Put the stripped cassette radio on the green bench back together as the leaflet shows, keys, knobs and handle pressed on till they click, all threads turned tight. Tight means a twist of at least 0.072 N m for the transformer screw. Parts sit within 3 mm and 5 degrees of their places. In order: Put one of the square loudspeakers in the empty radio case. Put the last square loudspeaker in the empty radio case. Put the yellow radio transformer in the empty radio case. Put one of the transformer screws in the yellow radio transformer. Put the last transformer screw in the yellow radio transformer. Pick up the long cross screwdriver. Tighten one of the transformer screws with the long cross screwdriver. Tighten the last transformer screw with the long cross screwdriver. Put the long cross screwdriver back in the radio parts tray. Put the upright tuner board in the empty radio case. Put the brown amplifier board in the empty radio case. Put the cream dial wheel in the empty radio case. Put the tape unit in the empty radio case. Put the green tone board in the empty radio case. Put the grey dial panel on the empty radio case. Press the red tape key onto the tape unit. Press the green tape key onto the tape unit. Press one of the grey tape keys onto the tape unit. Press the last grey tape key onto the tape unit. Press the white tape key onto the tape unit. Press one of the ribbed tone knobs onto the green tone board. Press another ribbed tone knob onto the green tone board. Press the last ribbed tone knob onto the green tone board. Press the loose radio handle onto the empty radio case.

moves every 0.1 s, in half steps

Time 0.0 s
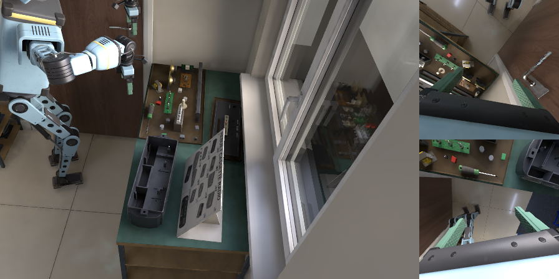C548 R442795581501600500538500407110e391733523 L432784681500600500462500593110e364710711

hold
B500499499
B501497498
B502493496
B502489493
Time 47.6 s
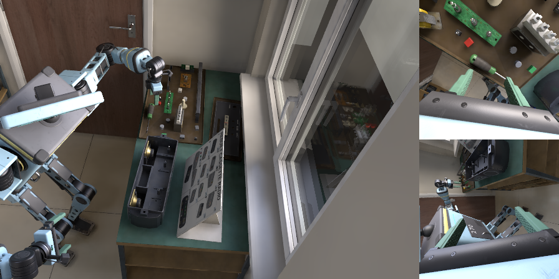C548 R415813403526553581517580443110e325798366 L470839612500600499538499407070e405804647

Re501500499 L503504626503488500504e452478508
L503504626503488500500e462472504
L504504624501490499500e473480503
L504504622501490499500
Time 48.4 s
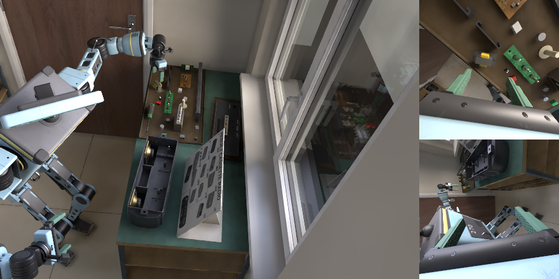C548 R415813403526553581516580443110e325797366 L471842659500600499551499414077e395798648

L503538530501496501500
L502540515
L500532506
L500518500
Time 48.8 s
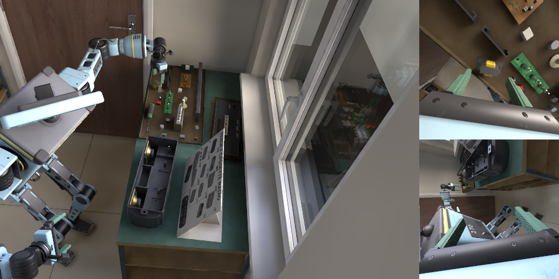C548 R415812403526553581517580443110e325798366 L471850663499600499553500415077e396799648

hold
L500500500
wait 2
L500504500501500499494
L500510500501500499484
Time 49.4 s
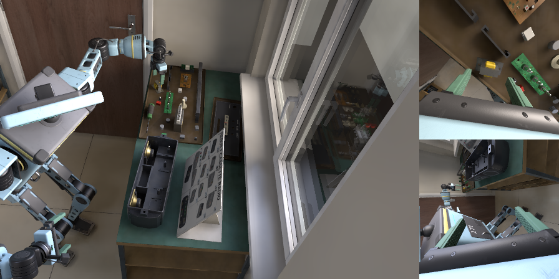C548 R415813403526553581516580443110e325798366 L471851663500600500552500415072e396799648

L499520499500498500500
L499528499
L499534499500498500500
L500536500
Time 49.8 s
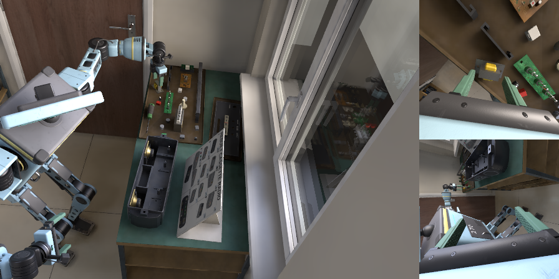C548 R415813403526553581516580443110e325798366 L471856663500600500553500416061e395800648

L500534500e500510500
L500528500
L500514500
L500504500
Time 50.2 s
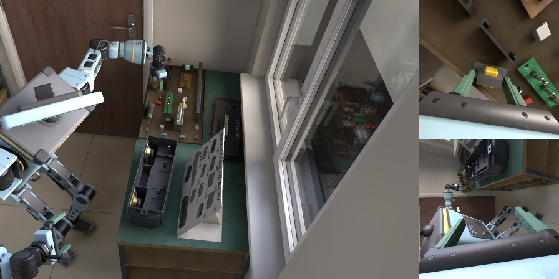C548 R415813403526553581516580443110e325798366 L471862663500600500554500416061e395801648

hold
L500500500500500500478
hold
hold
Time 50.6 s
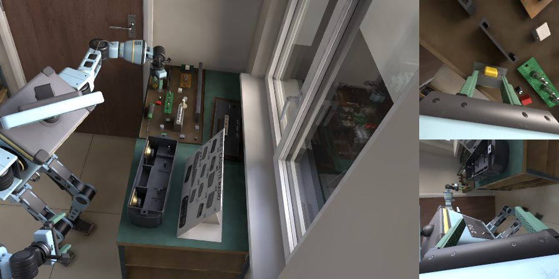C548 R415813403526553581517580443110e325798366 L471862663500600500554500416047e395801648

hold
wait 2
L500482500500500500490
L500462497
L501446487500502500500
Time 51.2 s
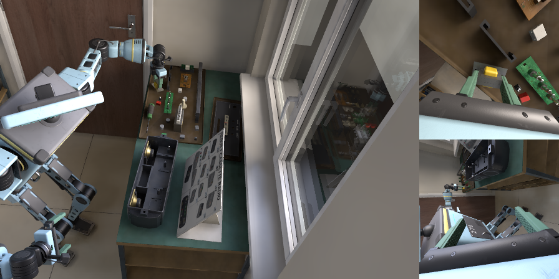C548 R415812403526553581516580443110e325798366 L471859663500600500554500416046e395800648

L500440476
L499450456500504500500e494500500
L498462439500506500500e494504500
L498470415500508500500e497502500
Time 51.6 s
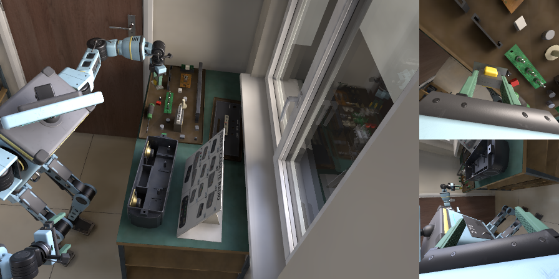C548 R415812403526553581516580443110e325798366 L470848654500600500551500414046e394800648

L495474394500510500500
L495476383500512500500
L494476377497512500500e520502499
L494474377497512500500e528504498
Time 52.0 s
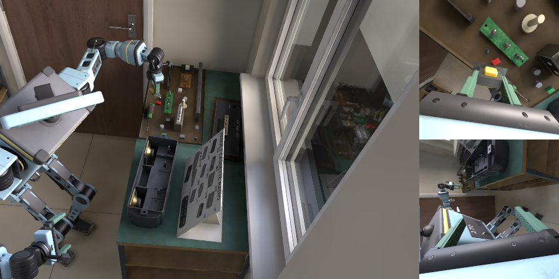C548 R415813403526553581516580443110e325798366 L469843630501600501544501410046e395799648

L494474377499512501500e544498496
L496474376499512501500e556498494
L496474373499512501500e569496489
L496474376499512501500e578494484
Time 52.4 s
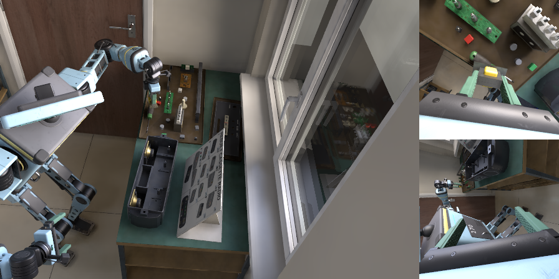C548 R415813403526553581516580443110e325798366 L468837603500600501536501407046e407799647

L496476376499512501500
L499476375500512500500
L500478374500512500500
L503482374497512500500
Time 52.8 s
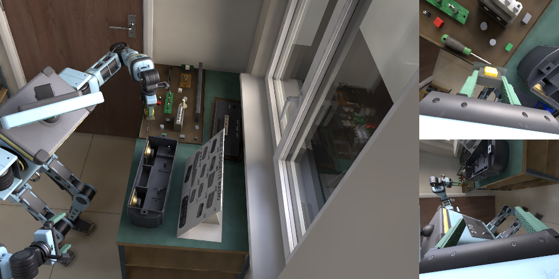C548 R415812403526553581516580442110e325798366 L468832576501600501527501404046e428797639

L504484375497512500500e611484430
Re499498501 L509486376499510501500e606480417
L513488375500510500500e602482409
L516492377500512500500e593484398
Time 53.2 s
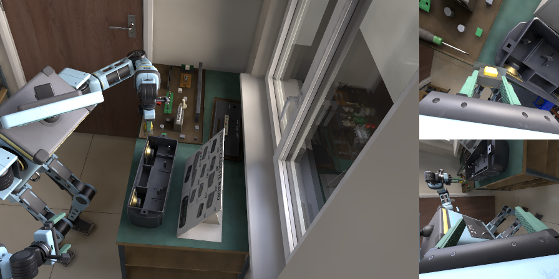C548 R415813403526553581516580442110e325798366 L469830549500600501519501402046e451793622

L518494377500512500500e582484391
L520496378499512499500e567486391
L523496378499512499500e557490388
L524498377499512499500e547492384
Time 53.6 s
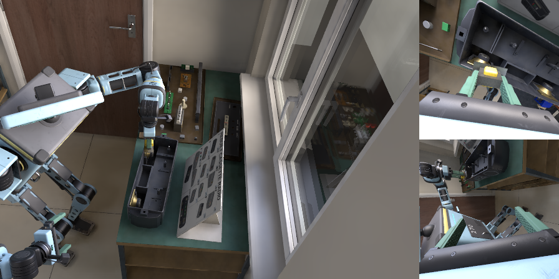C548 R415813403526553581516580442110e325798366 L473829523500600501510501401046e467790597

L525500375499512499500e537492380
L526500378499512499500e526492384
L527498379499512499500e516492383
L527498379499512499500
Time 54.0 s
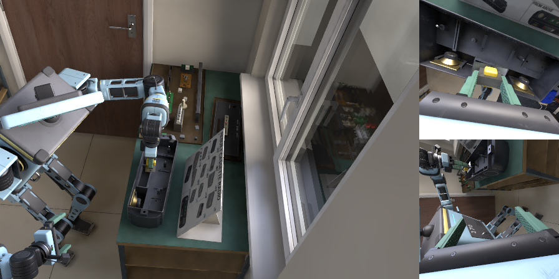C548 R415812403526553581516580442110e325798366 L479829496500600501501501400046e473789571

L527500379499512499500
L523504387500510500500
L523508400499510499500
L519520418499508499500
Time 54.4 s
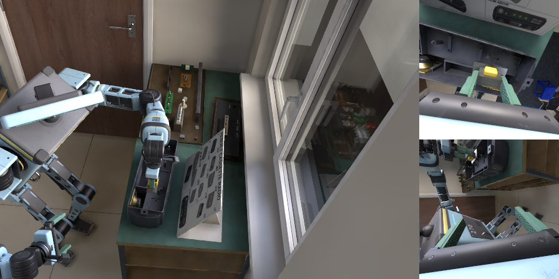C548 R415813403526553581516580443110e325798366 L483830471499600501493501400046e471788546

L518534438499506499500
L513552458
L510562474499502499500
L508556488
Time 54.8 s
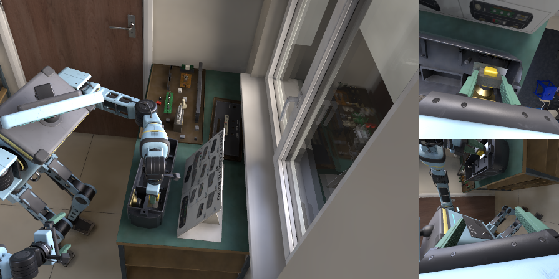C548 R415813403526553581516580443110e325798366 L486840460500600501490500401046e469793535

L504542496
L503522500
L500506500
hold
hold
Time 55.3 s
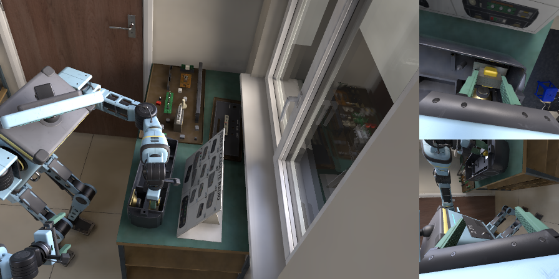C548 R415813403526553581517580443110e325798366 L486846460500600500490500401046e469796535

hold
L500502500
L501504499
L500506497
L500508494
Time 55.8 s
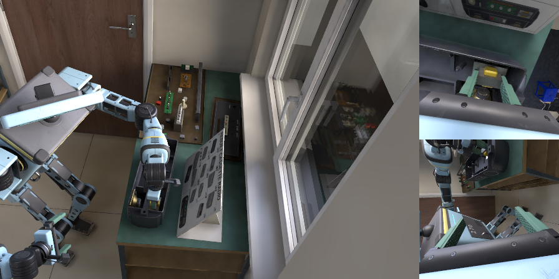C548 R415813403526553581516580443110e325798366 L486847459500600500490500401046e469797534

L500508497
L501506499
L500504500
L500506500
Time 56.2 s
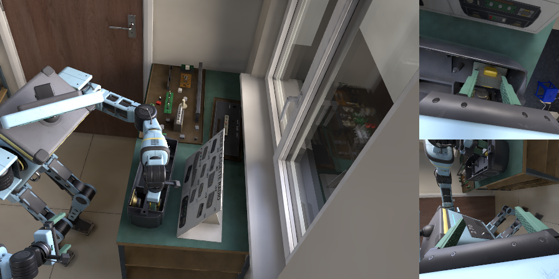C548 R415813403526553581516580443110e325798366 L486849459500600500490500401046e468798534

L500506500
L500506500
L500504500
L499506501
hold
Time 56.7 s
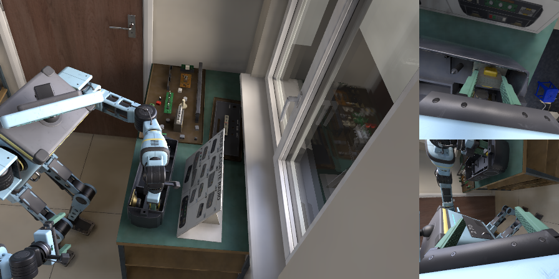C548 R415812403526553581517580443110e325798366 L486850459500600500490500401046e468799534

hold
L500498500
hold
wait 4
L500500500500500500510
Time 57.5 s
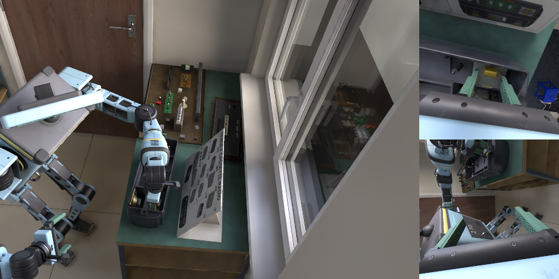C548 R415813403526553581516580443110e325798366 L486850459500600500490500401047e468798534

L500500500500500500508
hold
hold
L499490501
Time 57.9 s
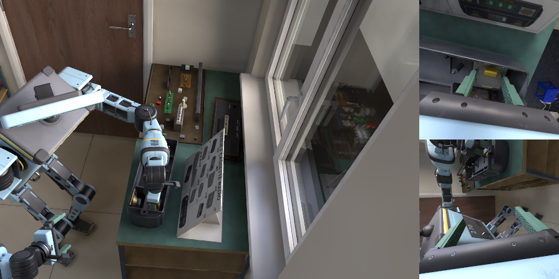C548 R415813403526553581516580443110e325798366 L486850459500600500490500401054e468798534

L499472501
L499452510500498500500
L500440521500496500500
L498442536500494500500
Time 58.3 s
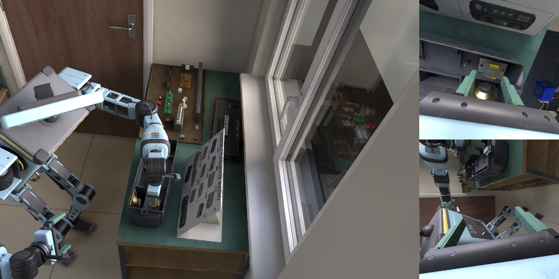C548 R415813403526553581517580443110e325798366 L486839462500600500492500400054e469794536

L494454551500494500500
L496470571500490500500
L494486591501486501500
L492496608501486501497
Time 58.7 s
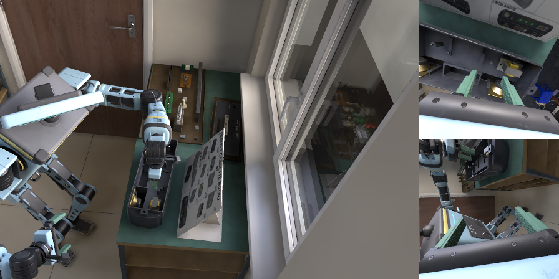C548 R415813403526553581517580443110e325798366 L485834479501600500500500400054e473791552

L491502618500484500500
L491506624500482503500
L492508627500482503500
L492508627501484501500
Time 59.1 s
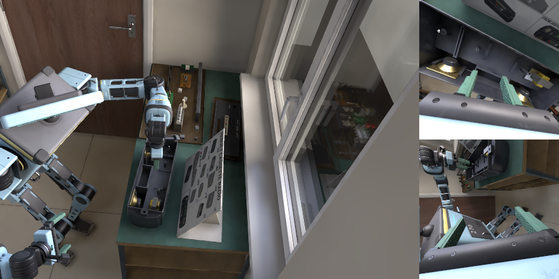C548 R415813403526553581517580443110e325798366 L483835506501600499513499401051e473793578

L490506625501484501500
L490506625501482501496e459502619
L492506627501482501500
L490506625501482501495
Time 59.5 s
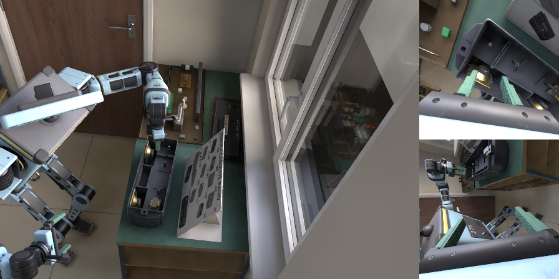C548 R415812403526553581517580443110e325797366 L481836533501600500526500403051e464794604

L490506625501482501500
L491506624501484501500
L493504625500484500500
L493504625500484500500
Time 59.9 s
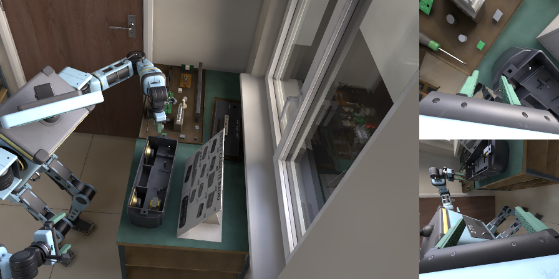C548 R415813403526553581517580443110e325797366 L479837561501600500538499407046e447796626

L490506625501482501500
L491506624501482501497
L491504624500482500500
L491506624500484500500
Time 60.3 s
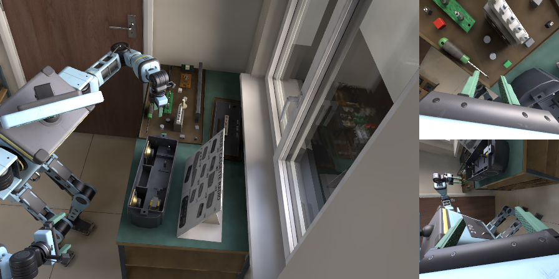C548 R415813403526553581517580443110e325797366 L477838584500600500549500413043e426797640

L490506625500484500500e411504536
L492504627501482499497e419506524
L491504624501482499500e427506518
L491508621501484501500e437504514
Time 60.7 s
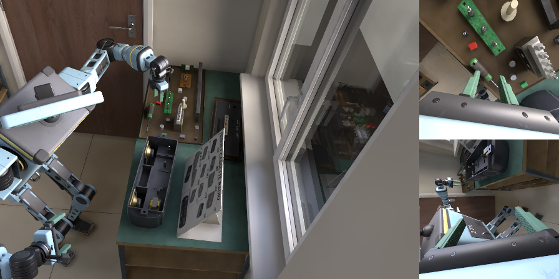C548 R415813403526553581517580443110e325798366 L475840615501600499561499420040e407798646

L492510611501484501500e452502508
L493518595501486501500e466502505
L494532575501490499500
L496548555501492499500
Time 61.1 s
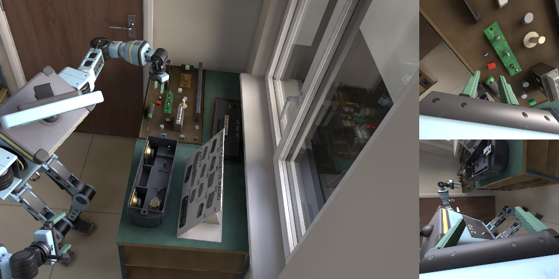C548 R415813403526553581516580443110e325798366 L474845634500600500568499426040e399798648

L498560538
L500562524
L499552510501498499500
L499534501
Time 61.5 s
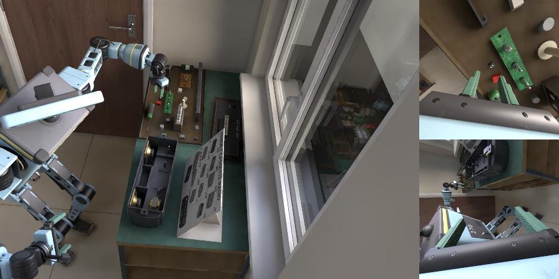C548 R415813403526553581516580443110e325798366 L473857638500600500569500428040e397798648

L500514500
Le503508500
hold
L501500499500500500500
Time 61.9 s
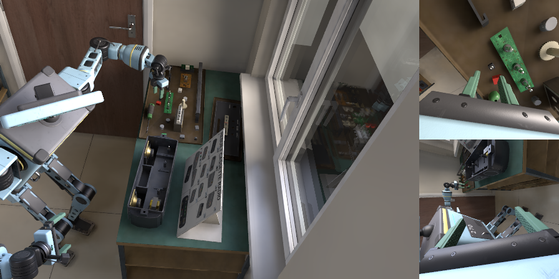C548 R415813403526553581517580443110e325798366 L474858639501600500569500428040e397799648

hold
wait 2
L501500501500500500493
L503504503
L503508503500500500489
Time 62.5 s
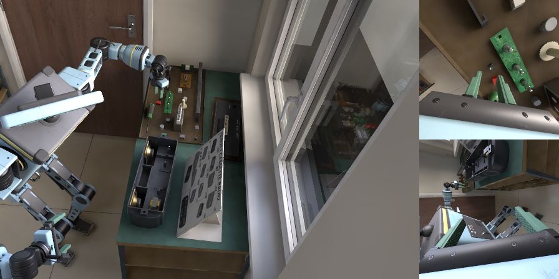C548 R415813403526553581517580443110e325798366 L474859639500600500569500428033e397799648

L504510501
L506510503500498500493
L506510503
L504508504500500500494
